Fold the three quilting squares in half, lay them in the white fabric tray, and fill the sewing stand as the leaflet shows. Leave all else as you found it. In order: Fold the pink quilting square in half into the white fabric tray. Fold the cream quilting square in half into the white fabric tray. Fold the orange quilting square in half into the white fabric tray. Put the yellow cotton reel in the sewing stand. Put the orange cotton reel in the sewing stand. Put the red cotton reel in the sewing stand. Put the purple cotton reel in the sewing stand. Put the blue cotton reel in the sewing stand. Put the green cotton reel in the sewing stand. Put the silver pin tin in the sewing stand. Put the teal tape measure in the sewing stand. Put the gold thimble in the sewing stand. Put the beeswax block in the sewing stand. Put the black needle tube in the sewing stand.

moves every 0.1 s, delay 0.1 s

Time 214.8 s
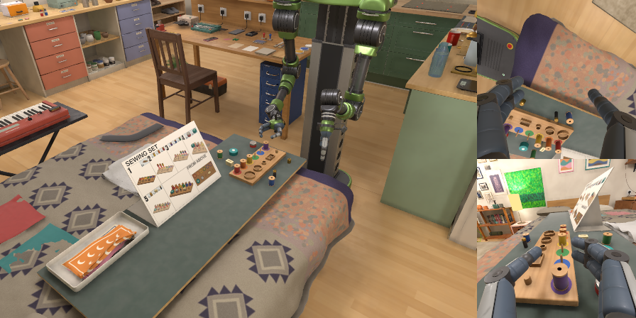C534 R536735650450508414413500550045t500468646i512531646m488531646e581694778 L593717583499600499475499403100t500559646i512442646m488442646e642704660

R499489501
R500494500503500498500
hold
hold
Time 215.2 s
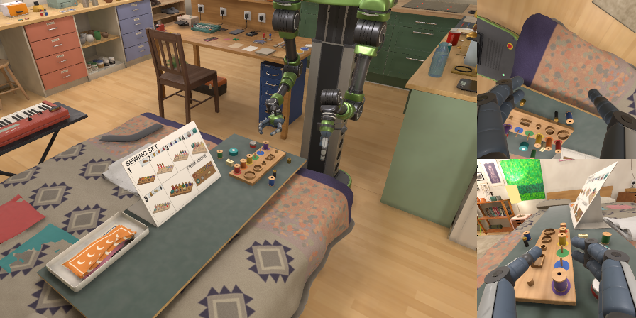C534 R535731650451517414413500549045t500468646i512531646m488531646e583693780 L593717583499600499475499403100t500559646i512442646m488442646e642704660

R500499501
hold
hold
R500498500500499502500
R500498498500497505500
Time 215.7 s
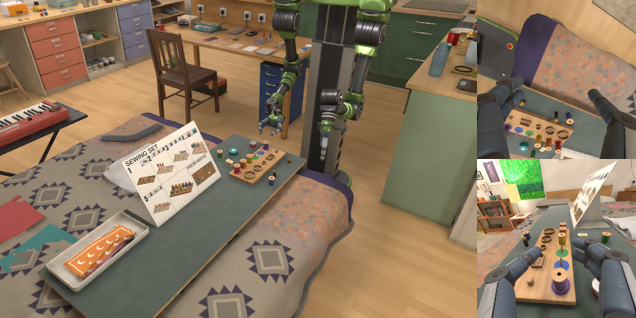C534 R535731650451517414413500550045t500468646i512531646m488531646e583693780 L593717583499600499475499403100t500559646i512442646m488442646e642704660

R500496496501496509500
R500495494501494512500
R500493492501492515500
R499492490501490518500
